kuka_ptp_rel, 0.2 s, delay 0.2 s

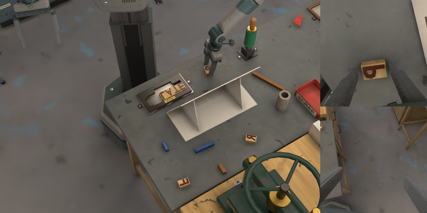R joints -9 129 34 135 -75 56 -124, 489 -276 1400, 52 9 -85, 17 -98 0, 128. L joints 42 90 -104 134 -140 43 -11, 224 427 878, 3 -12 -99, 96 29 -1, 66. Torso joints 883. Base. Camera 1621 287 2682, -54 -5 -84, -2 100 -5

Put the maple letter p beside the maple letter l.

L: PTP_REL {A1 0.01, A2 0.10, A3 0.04, A4 -0.09, A5 0.30, A6 -0.12, A7 -0.32}
L: GRIP(25.8)
